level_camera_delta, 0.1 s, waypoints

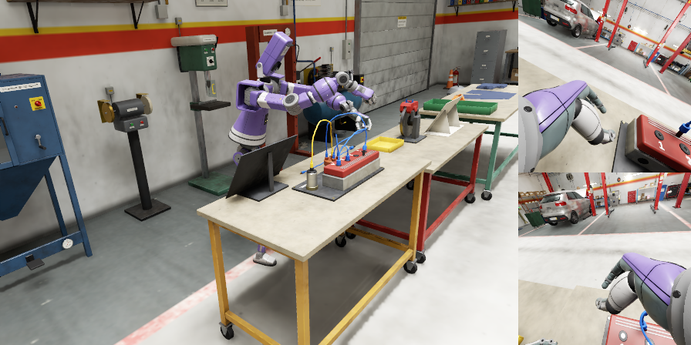R 588 394 2016, 42 76 50, 72 6 -69, 11, tips 15 29 124, 16 65 125, 6 44 73, -10 41 66. L 613 595 2216, -16 60 -78, -99 -6 15, 23, tips 15 -20 124, 15 -73 125, 7 -43 74, -10 -40 66. Base. Camera 791, -2 35 93, 100 7 0

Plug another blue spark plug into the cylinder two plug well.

R500500501500500500504t500497500i500503501m500499501r500500501 L499501500t500500500m500500500r500501499 B500500499
